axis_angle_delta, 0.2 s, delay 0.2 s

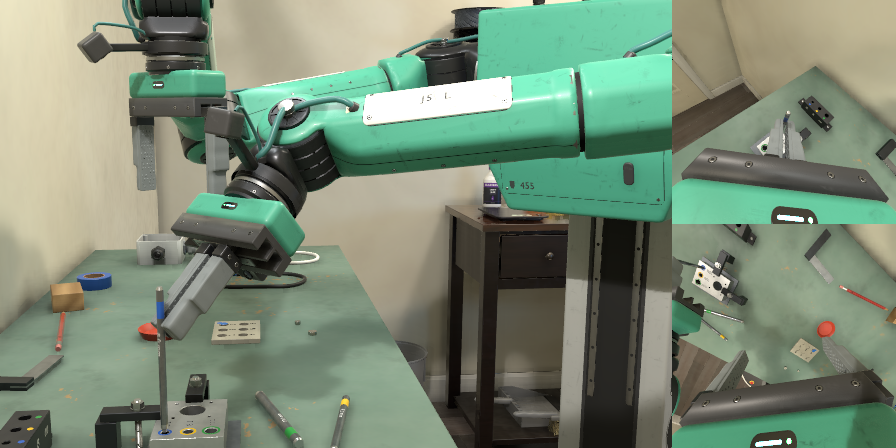R 641 -258 216, 0 0 -100, 0 -100 0, 110. L 791 -87 125, 74 -3 -67, -5 -100 0, 5. Camera 1164 387 299, -77 -62 -16, -63 78 0

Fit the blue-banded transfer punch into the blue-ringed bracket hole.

right position: 0.0 0.0 0.0; rotation: -0.66 -0.75 0.04 0.1
left position: 0.1 0.0 -0.7; gripper: 0.0
